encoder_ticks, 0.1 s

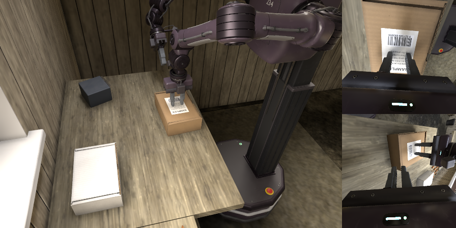R joints 105 68 -125 102 -40 39 -50, 456 -206 959, -4 72 -70, -4 70 72, 10. L joints 102 6 -122 93 -58 9 89, 445 1 881, 1 0 -100, -100 -4 -1, 30. Torso joints 759. Base. Camera 686 805 1565, -19 -72 -67, -97 25 1
3238,2818,621,3210,1593,2493,1480,10,3203,2119,654,3106,1386,2155,3058,30,759,0,0,2048

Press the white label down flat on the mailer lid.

3241,2819,621,3211,1588,2490,1479,10,3215,2092,675,3087,1368,2178,3070,30,759,0,0,2048
